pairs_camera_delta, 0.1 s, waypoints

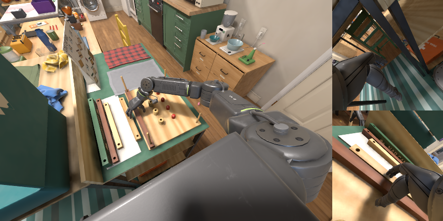R -165 18 679, -3 59 81, -89 35 -29, 71, tips 12 -2 104, 20 81 106, 5 81 106, -8 34 56, -18 33 50. L -325 519 510, 0 56 83, 47 73 -50, 81, tips 13 10 103, 18 -89 104, 3 -90 105, -11 -90 102, -24 -88 86. Base. Camera 1430, 0 -56 -83

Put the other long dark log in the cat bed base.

R: position x=+0 y=-11 z=-18 rotation rx=+0.7 ry=-0.2 rz=+0.2 grip=-1 thumb thumb_x=+0 thumb_y=+0 thumb_z=+0 index index_x=+0 index_y=+0 index_z=+0 middle middle_x=+0 middle_y=+0 middle_z=+0 little little_x=+0 little_y=+0 little_z=+0 | L: position x=+0 y=+0 z=+0 rotation rx=+0.0 ry=-0.1 rz=+0.0 | base forward=+0 left=+0 turn_left=+0.0
